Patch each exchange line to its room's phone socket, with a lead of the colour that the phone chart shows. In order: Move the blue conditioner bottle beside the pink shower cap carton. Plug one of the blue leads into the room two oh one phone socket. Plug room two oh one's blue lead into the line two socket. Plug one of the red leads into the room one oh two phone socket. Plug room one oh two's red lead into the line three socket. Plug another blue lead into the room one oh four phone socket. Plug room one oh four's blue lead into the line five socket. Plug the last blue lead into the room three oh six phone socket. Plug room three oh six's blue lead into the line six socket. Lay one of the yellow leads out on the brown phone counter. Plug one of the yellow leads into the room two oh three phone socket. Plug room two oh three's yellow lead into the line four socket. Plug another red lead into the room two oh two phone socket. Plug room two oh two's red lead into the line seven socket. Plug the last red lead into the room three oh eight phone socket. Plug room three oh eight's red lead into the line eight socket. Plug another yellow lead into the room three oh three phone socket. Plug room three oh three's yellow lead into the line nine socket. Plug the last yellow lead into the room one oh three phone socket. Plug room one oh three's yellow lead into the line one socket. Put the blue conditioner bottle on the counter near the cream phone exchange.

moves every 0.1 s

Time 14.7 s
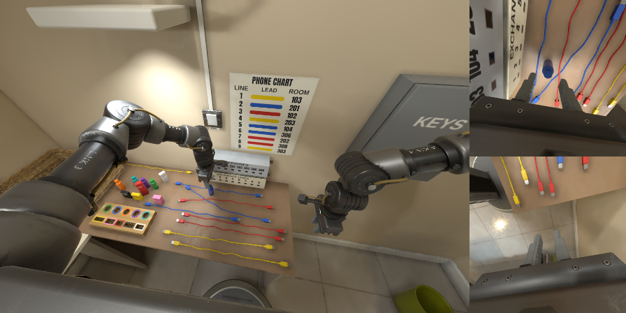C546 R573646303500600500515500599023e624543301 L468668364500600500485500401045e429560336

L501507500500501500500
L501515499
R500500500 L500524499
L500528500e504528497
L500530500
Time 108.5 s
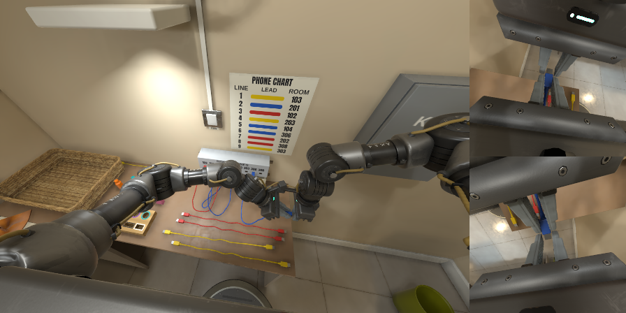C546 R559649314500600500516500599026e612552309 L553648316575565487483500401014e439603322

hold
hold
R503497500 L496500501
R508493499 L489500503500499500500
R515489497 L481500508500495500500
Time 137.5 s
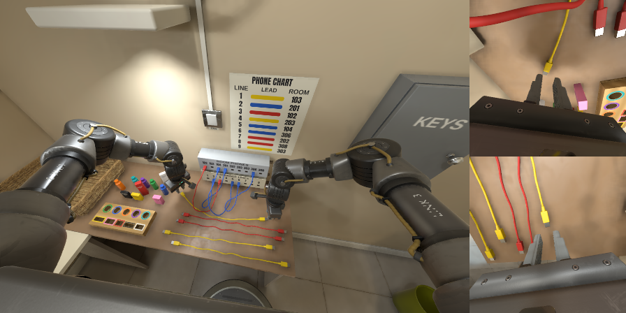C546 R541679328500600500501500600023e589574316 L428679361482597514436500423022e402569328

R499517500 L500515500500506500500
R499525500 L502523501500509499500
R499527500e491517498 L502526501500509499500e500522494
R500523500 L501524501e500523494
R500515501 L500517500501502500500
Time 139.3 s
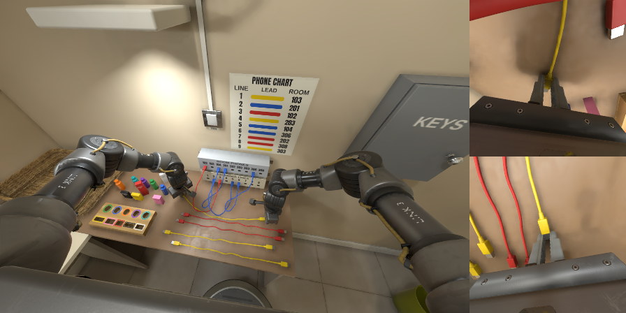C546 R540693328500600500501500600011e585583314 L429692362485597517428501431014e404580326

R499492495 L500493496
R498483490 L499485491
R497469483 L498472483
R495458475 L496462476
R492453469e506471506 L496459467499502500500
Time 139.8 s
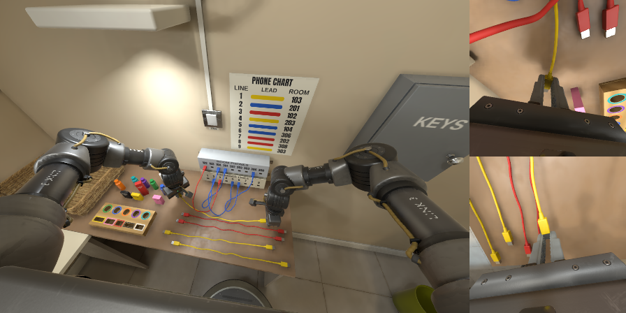C546 R539679320500600500501500600011e589577315 L428680354485597517428501431014e397573325

R491454466500501500500e501472506 L496462459499504500500
R496461471500503500500e502476504 L497469452499507500500
R503469480499504500500e507478502 L501475451500509500500
R510478491499503500500e510485499 L517478460499513501500
R512486498499503500500e511489498 L534479473499517501500
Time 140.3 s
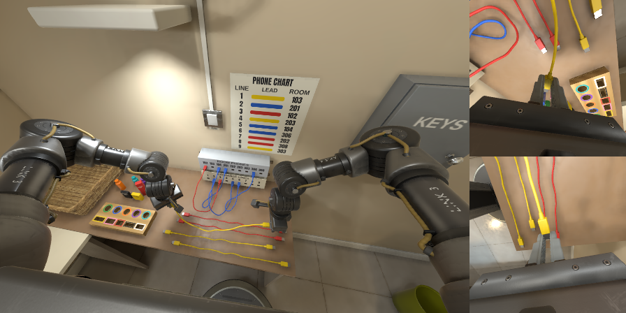C546 R539664311500600501505499600011e592565317 L430667335487597519419501441014e389564322

R513490501 L548482492499518501500
R514492503500502500500 L553486505500517500500e544490522
R513492503500502500500 L555488513500516500500
R511491502 L555488514500517500500
R511491501500502500500 L554488514500517500500
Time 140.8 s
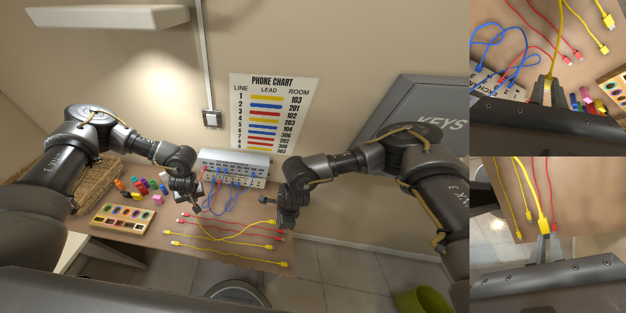C546 R545659311500600500508500600011e598561315 L454660336493597521405500467014e409559332

R511491502500502500500 L555488514500517499500
R512492502500502500500 L555488514500516499500
R512492503500502500500 L555488514500516500500
R512492502500502500500 L555488514500516500500e543491505
R511491502500502500500 L554489515501516500500e542491503
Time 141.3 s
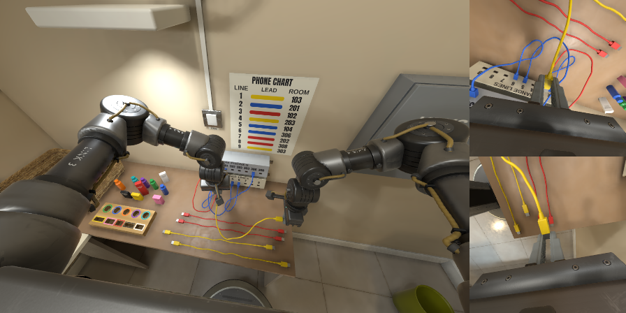C546 R551655312500600500512500599011e604557313 L485653344500597522400500498014e430556336

R512491502500502500500 L552493521501515499500e539492501
R512491502500502500500 L546498527500513500500e536499499
R512492502500502500500 L537506536500510500500e530505498
R511491503500502500500 L527512540500506499500
R510492503 L514512535501503499500
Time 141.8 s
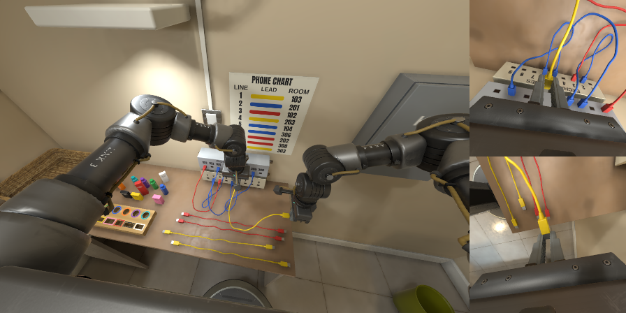C546 R557650314500600500516500599011e610553310 L503655360504598522401500516014e448556336

R508494501 L505510524
R504496500500501499500 L501505512
L499502504
hold
hold
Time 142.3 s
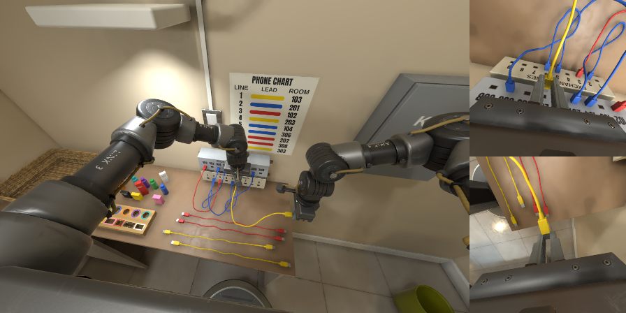C546 R559649314501600500516500599011e612551310 L504657365504597523401500517014e450558335

hold
L500501504
R500500500 L501501509499500500500
L502501512
L502500513
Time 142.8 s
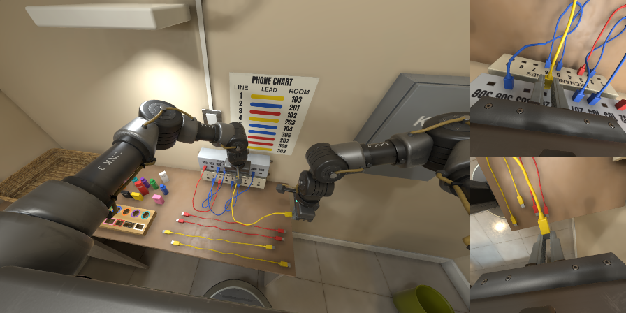C546 R559649314501600500516500599011e612551309 L505657368504598522401501516014e452559335

L502500512
L502500512
L502500512
L502501514
L502501515
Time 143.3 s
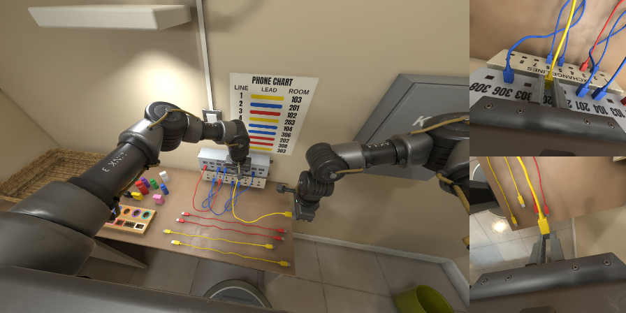C546 R559648315501600501516499599011e612552311 L506657373504598520401500517014e455560336

L502501516
L502501516502499500500
L501501512
L501501508
L500501505
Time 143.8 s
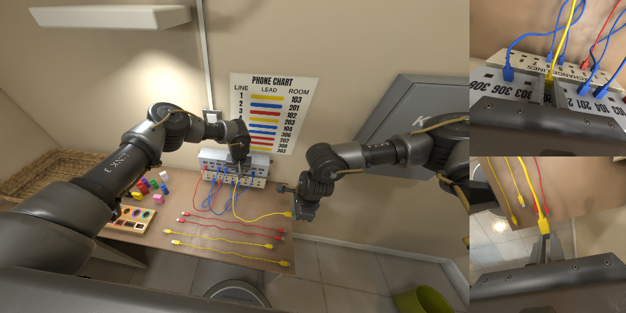C546 R559648315501600501516499599011e612552311 L506657374503598520401500517014e456560335

L499501501
L499501498
L499501497
hold
hold
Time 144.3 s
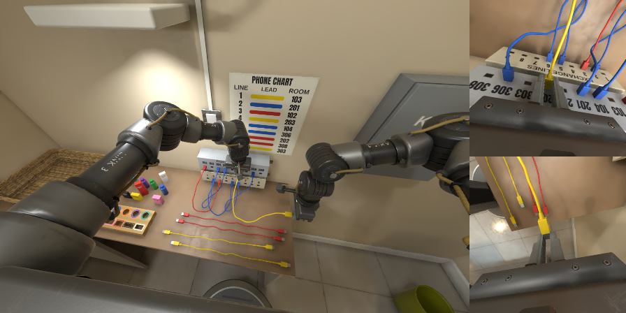C546 R559649314501600500516500599011e612551309 L506657372504597522401500516014e454560334

L499501498499500500511
hold
L499500498
hold
L500498499
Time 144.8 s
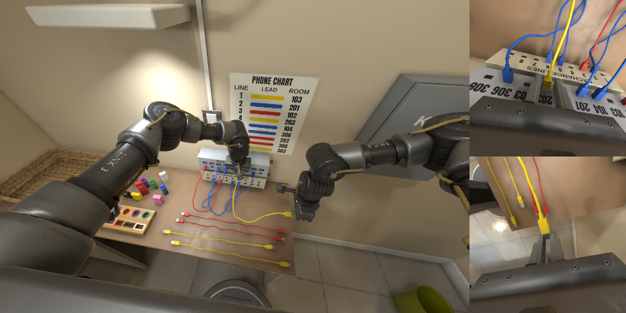C546 R559649314501600500516500599011e612551309 L505657372504598521401500516025e454560335

L500493497
L499484493
L497472483498497499500
L496464474496494497500
L499464468493490495500
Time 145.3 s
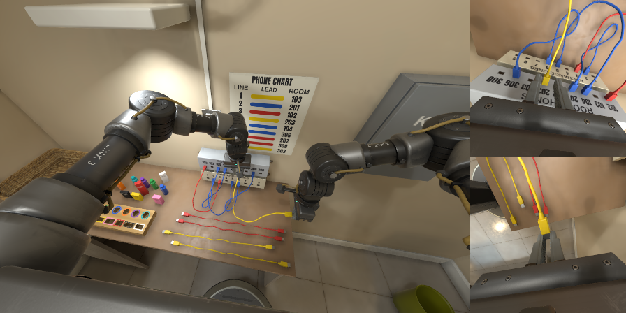C546 R559649314501600500516500599011e612551309 L504646365505598519401503511025e449553335

L503471467490486493500e482483502
L509483470488485493500e490493501
L515492476488485493500
L518498478488485492500
L519496480489484492500
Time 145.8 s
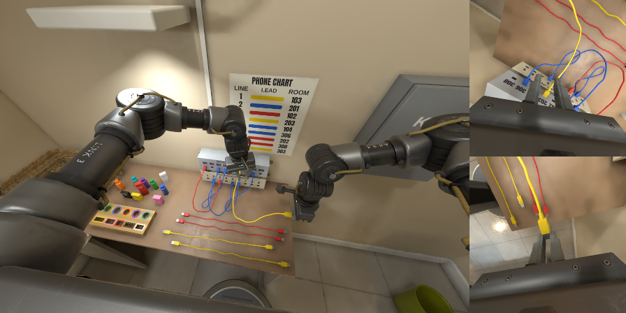C546 R559650314501600500516500599011e612552309 L510640351516599503403516483025e444552336

L518498479489484492500
L518497479489485492500
L518497480489485492500
L518497480489485492500
L518498480489485492500
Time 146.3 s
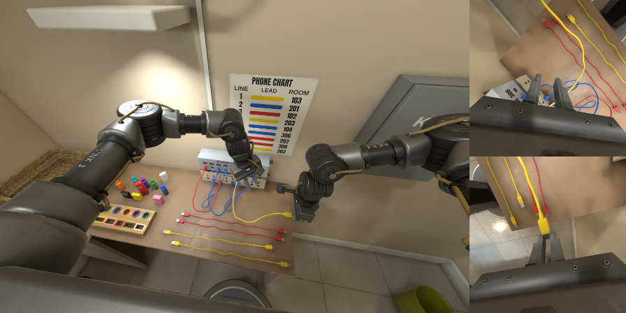C546 R559649314501600500516500599011e612552309 L520638341530595491414523454025e441558336

L518497480489485492500
L519497480489485492500
L519497481489485493500
L518496481489485493500
L519496481489485492500
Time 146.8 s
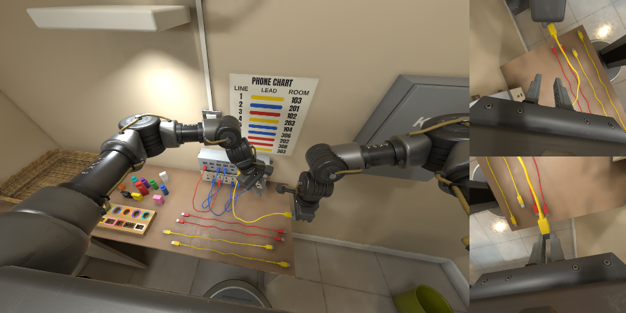C546 R559649314501600500516500599011e612552309 L529637332545588483432522430025e438567335

L519496481489485492500
L518497481489485492500
L518496481489484492500
L518496481489484492500
L518496482490485492500
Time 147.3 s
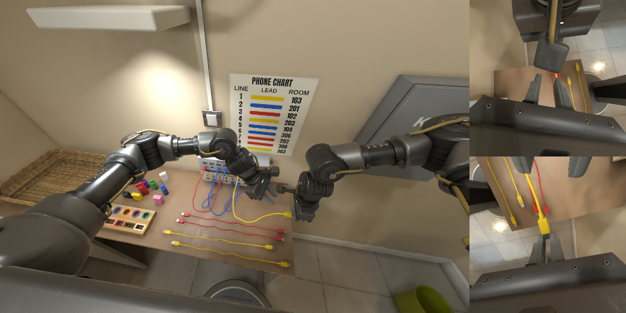C546 R559649314501600500516500599011e612552309 L539635323561577482457514411025e435579333

L519498482490485492500
L520502484489485492500e498527491
L520509486489485492500e499530489
L519520491491487493500
L518527495493490495500
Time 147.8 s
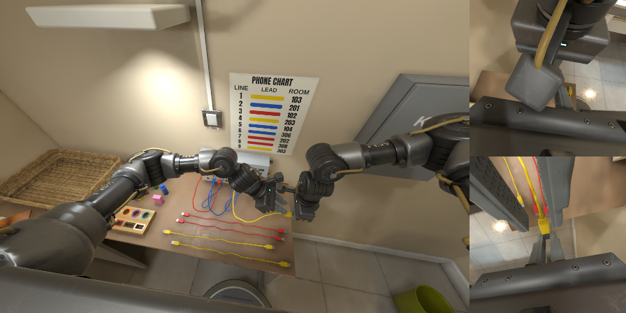C546 R559649314501600500516500599011e612552309 L548639316574566487481502402025e434593327

L515528497496495497500
L512523499
L508516499
L505510499
L502505500500499500500
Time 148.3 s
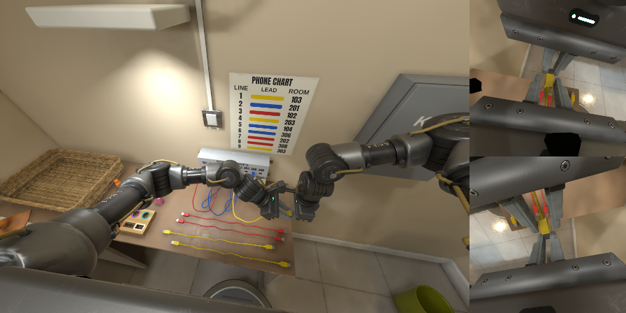C546 R559649314501600500516500599011e612552309 L553648315576564487483500401025e438601323

L500502500
hold
hold
L500499499500500500475
hold
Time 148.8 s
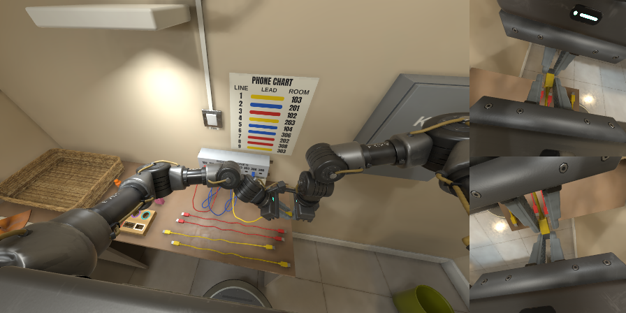C546 R559649314501600500516500599011e612552309 L553648315576564488484500401021e438602323

L500500500
hold
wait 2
R500500499500500501516
hold
hold
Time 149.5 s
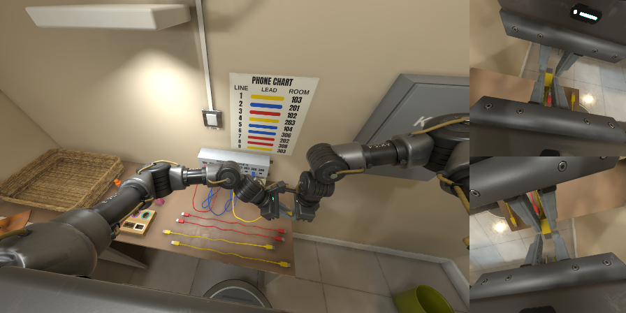C546 R559649314500600500517499599022e613552309 L553648315576564488484500401014e438602323

hold
R502497499 L496500501
R507493498 L488500503
R515488497 L479499509500496500500
R522485496 L471499517500489500500
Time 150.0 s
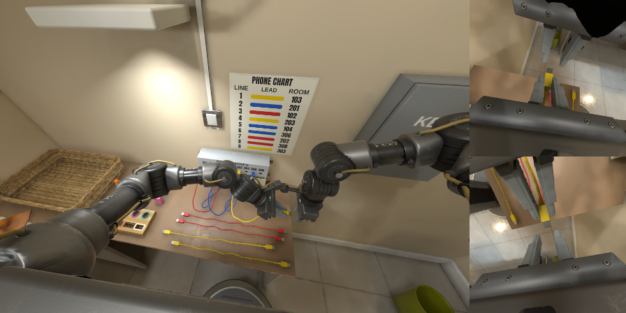C546 R562647314500600501517499599027e615550307 L549648317576564489486500401014e434602322

R526484495 L467500524500483500500
R529484495e526484480 L466501528500481500500
R526487495 L468500529500480500500
R522490496 L468500529500480500500e469502492
R514494497 L467500529500480500500e471501492
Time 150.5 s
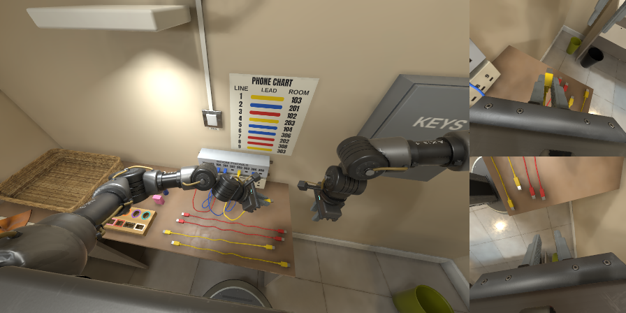C546 R574640311500600501517499599027e627544298 L533649330576564513517500402014e417605319

L467500530500480500500e473501491
R501499500 L467500529500480500500e476502490
L467500529500480500500e478503490
L466500529501480500500e479502491
L466500529501480500500
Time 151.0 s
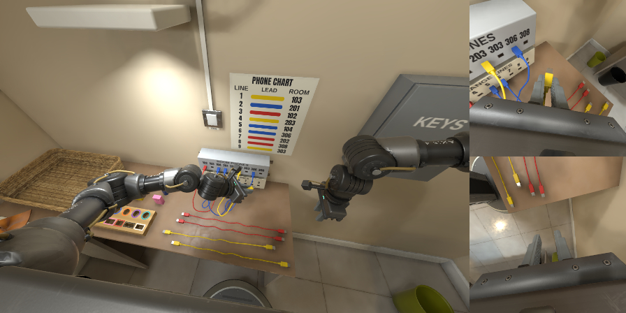C546 R576639311500600500517500599027e629543297 L516649345567564538550500413014e405605314

L467500528500480500500
L466500528500480500500
L466501528500480500500
L467502527500479500500
L472509524500480500500e496505493
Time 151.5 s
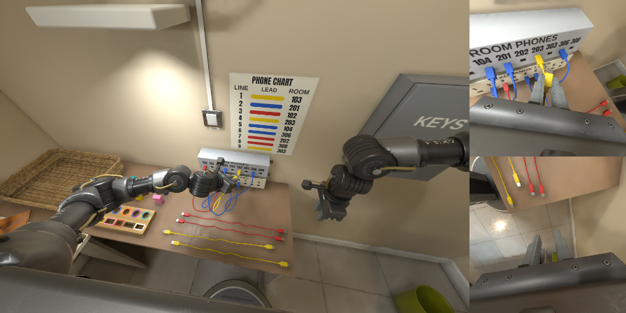C546 R576639311500600501517500599027e629543297 L499649359550564559577500436014e398606310

L480519518500480500500e503511492
L489531512500480500500e512518491
L496540507500481500500e521523492
L498544505501482501500e525520495
L497545504501483501500e527517497
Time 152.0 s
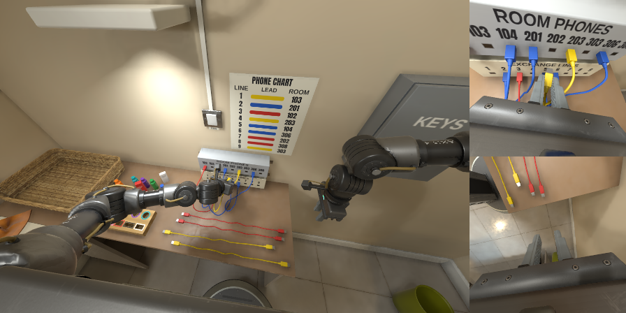C546 R576639311500600501517500599027e629543297 L493662365530565570592499461014e404614306

L493542504501485500500e523513498
L489538505500489500500e516511496
R500500500 L487531505500492500500
L488523505500494500500
L492515503
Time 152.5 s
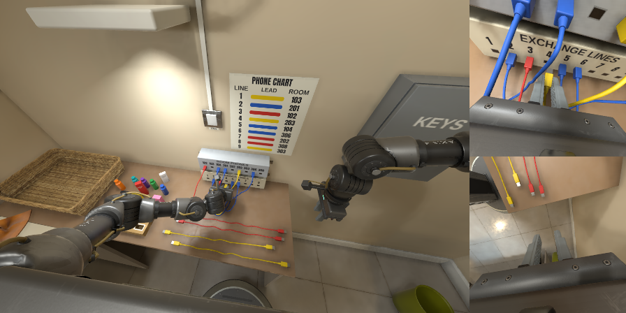C546 R576639311500600501517500599027e629543297 L488681367514564575598500482014e412619304

L496507501
hold
hold
hold
L500500505
L501500510
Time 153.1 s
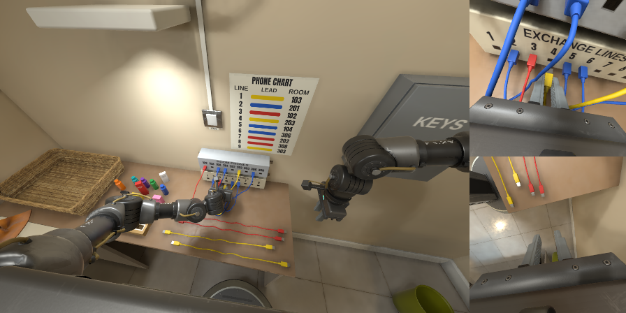C546 R576639311500600501517500599027e629543297 L487684368513564576599500483014e412620304

L502500514
L502500513
L502499514500499500500
L502499513
L502500513
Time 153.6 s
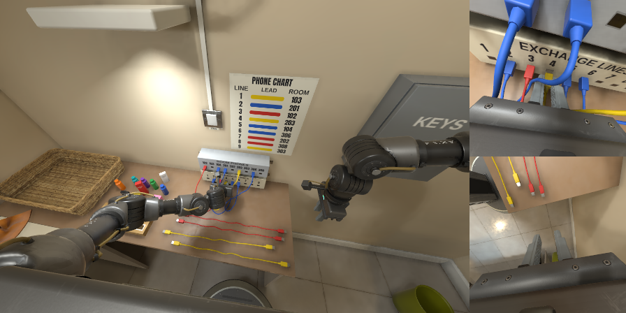C546 R576639311500600501517499599027e629543297 L488684374512564576599500484014e415620305

L502500514
L502500515
L502500515
L502500515e505496506
L501500514
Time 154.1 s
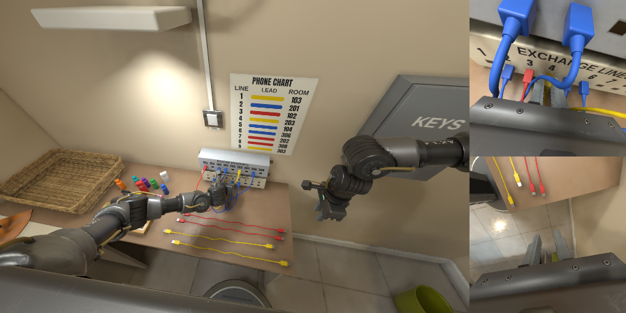C546 R576639312500600501517499599027e629544299 L489684378512565575599500484014e417620307

L501500510
L500500506
L499500502
L499500499
L499500498
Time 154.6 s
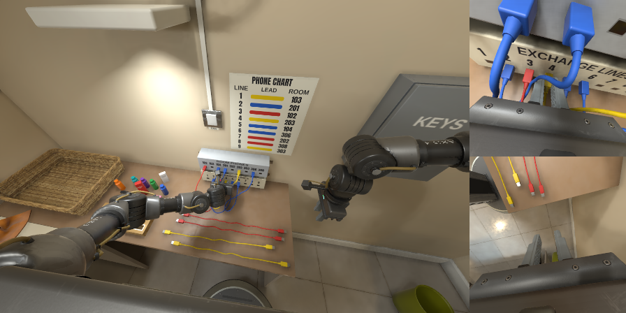C546 R576639311500600500517500599027e629543297 L488684376512564576599500484014e415620305

hold
hold
L499500498500500500510
hold
hold
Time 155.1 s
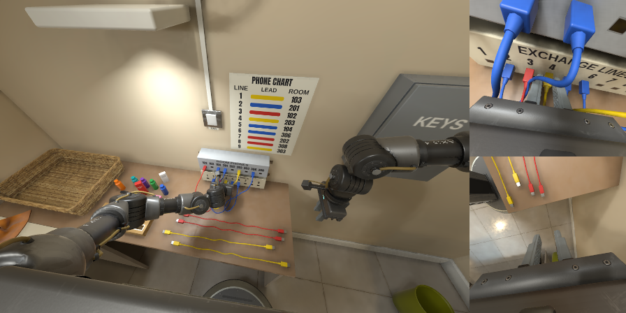C546 R576639311500600500517500599027e629543297 L488684376512564576599500484024e415620305

L500500500
L500499500
L499495494
L498488488500502500500
L499479483500507500500
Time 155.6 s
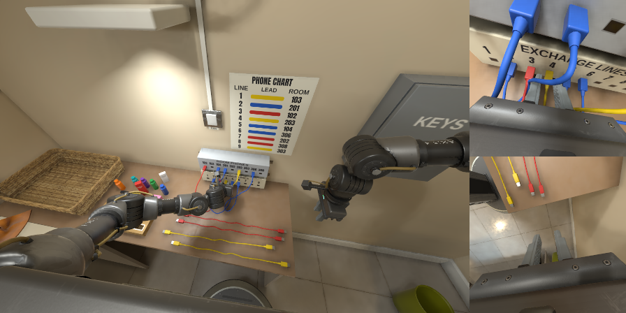C546 R576639311500600500517500599027e629543297 L487682374512564576599500484024e413619305

R499499499500500500496 L500471482501513499500e470485502
R499500500 L500469484502518499500e466481503
R498502500 L502470488502520499500e467479503
R497503501 L503472490502521499500e470479502
R497504501 L503471491502521499500e472476503
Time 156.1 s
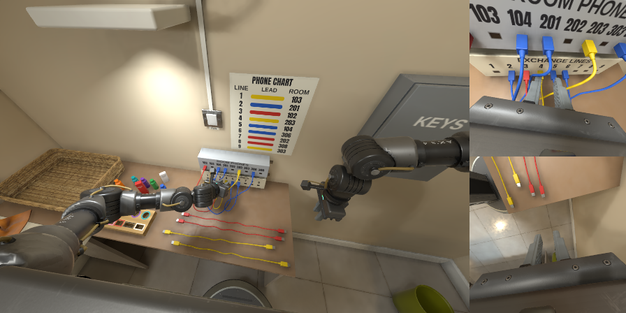C546 R576640311500600500517500599023e628544297 L488667366535562571590500456024e398611306

R496506501 L502472490502521499500e474475504
R494508500 L503471489502521498500
R492509500 L502472488501521499500
R490510501 L501473488501521500497
R489512501 L496478488500520504497
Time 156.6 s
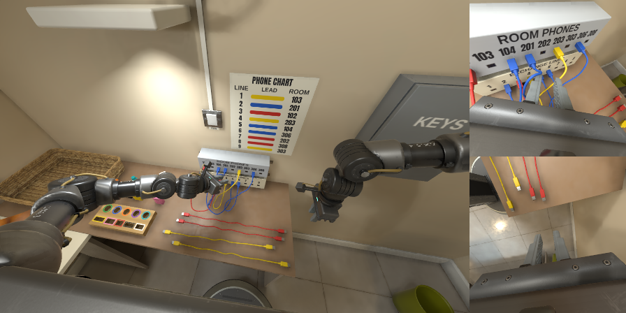C546 R572644312500600500517500599023e625547300 L489654361558559556569500428022e386598307

R489514502 L491484486499519507500
R489514501 L484492486497516511500
R489515501 L480500485496513515500
R490515501 L477504487496512517500
R491516501 L476506487496511518500e502474513
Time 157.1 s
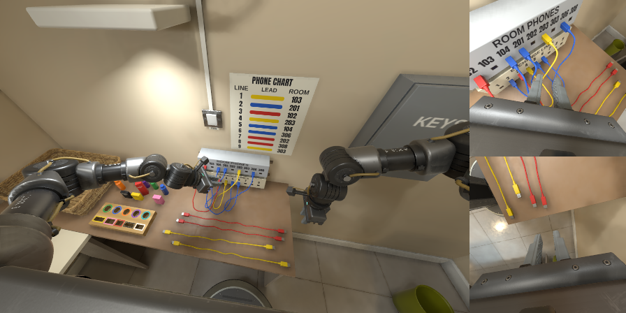C546 R567650313500600500517500599023e620553305 L482650354559571538549507413021e382585311

R491516501 L475507487495510518500e504475513
R492517501 L475506487496510518500e507477513
R493517501 L475506486496510518500
R494518501 L475506486496510518500
R494518500 L475506487495510519500
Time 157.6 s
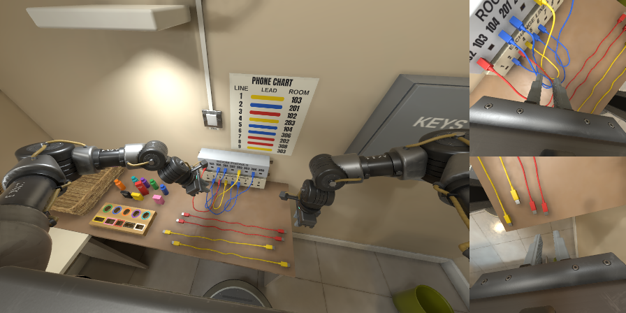C546 R563660313500600500517500599023e615560307 L469653347539589523527512405021e384575317

R495518500 L475506487495510519500
R496518501 L475505488496510518500
R497519501e492510503 L474504487496510518500
R498518500e493510502 L474504487496510518500
R499517500500499500500e496512500 L474504487496510518500e520484514
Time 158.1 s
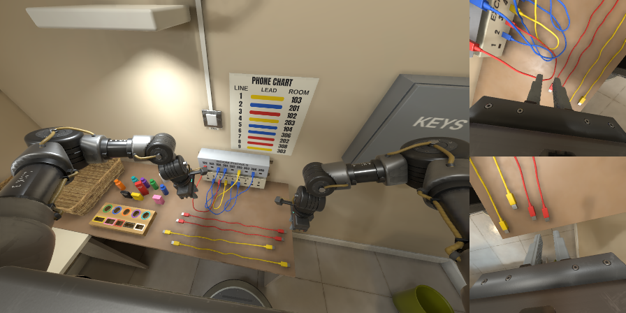C546 R561669313500600500517500599023e612566308 L456655340512599511506510401021e390568322

R500517500 L474504488496511518500e525477516
R500516500500500500500 L475505488496511519500e528475517
R501513500 L476514488496510518500e532483516
R500511499 L477526488496509517500e532497514
R500509500 L482540492497506512500e526518508
